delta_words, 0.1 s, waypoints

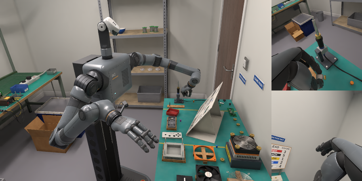R 0 469 539, 58 74 -35, 38 -62 -69, 96, tips 17 -13 122, 29 106 123, 6 107 125, -18 107 121. L 387 803 1487, 29 94 17, 87 -18 -46, 2, tips 17 -33 123, 25 -59 124, 6 -44 68, -13 -42 60. Base. Camera 910, -3 44 90, 100 8 0

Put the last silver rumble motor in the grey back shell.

R right 0i500500500m500500500r500500500 L left 40 up 8 near 44 tipnear 6 ccw 12 tipleft 2 close 1t501493498i500506498m500499498r500500500 B500500500
